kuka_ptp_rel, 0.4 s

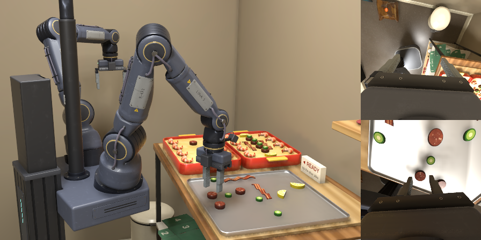R joints 51 7 25 128 -32 42 -13, 293 -356 57, 0 0 -100, 18 -98 0, 44. L joints -10 -7 -31 95 -23 84 54, 310 432 265, 0 0 -100, 96 -27 0, 110. Torso joints 518. Base. Camera -488 -1331 601, 54 80 -25, 83 -56 0

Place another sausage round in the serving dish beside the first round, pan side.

R: PTP_REL {A1 -0.88, A2 3.53, A3 -1.41, A4 1.09, A5 -4.71, A6 -3.38, A7 4.35}
